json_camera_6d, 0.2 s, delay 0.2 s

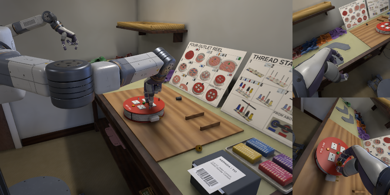R 16 17 822, 0 92 39, -21 -39 90, 14, tips 15 31 125, 24 60 125, 6 59 125, -10 42 56, -22 42 51. L -481 -317 1238, 10 99 3, -95 11 -30, 27, tips 15 -14 124, 21 -77 125, 6 -34 76, -9 -32 67, -20 -34 61. Base. Camera 1225, 0 -92 -39
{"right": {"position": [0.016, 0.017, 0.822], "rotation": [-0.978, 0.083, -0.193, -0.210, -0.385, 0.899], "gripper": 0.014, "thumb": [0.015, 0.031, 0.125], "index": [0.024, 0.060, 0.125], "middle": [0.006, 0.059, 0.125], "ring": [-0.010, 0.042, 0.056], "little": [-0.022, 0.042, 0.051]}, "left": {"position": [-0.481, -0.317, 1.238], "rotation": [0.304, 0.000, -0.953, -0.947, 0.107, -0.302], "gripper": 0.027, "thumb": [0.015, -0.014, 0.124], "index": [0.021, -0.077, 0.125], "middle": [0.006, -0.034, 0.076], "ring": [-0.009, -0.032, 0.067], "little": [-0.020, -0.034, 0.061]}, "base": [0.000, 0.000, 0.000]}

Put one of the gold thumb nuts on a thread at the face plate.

{"right": {"position": [0.016, 0.021, 0.824], "rotation": [-0.978, 0.080, -0.193, -0.209, -0.386, 0.899], "gripper": 0.000, "thumb": [0.016, 0.042, 0.121], "index": [0.023, 0.055, 0.124], "middle": [0.006, 0.053, 0.124], "ring": [-0.010, 0.042, 0.056], "little": [-0.021, 0.042, 0.051]}, "left": {"position": [-0.481, -0.317, 1.238], "rotation": [0.304, 0.000, -0.953, -0.947, 0.107, -0.302], "gripper": 0.027, "thumb": [0.015, -0.014, 0.124], "index": [0.021, -0.077, 0.125], "middle": [0.006, -0.034, 0.077], "ring": [-0.009, -0.032, 0.067], "little": [-0.019, -0.034, 0.062]}, "base": [0.000, 0.000, 0.000]}
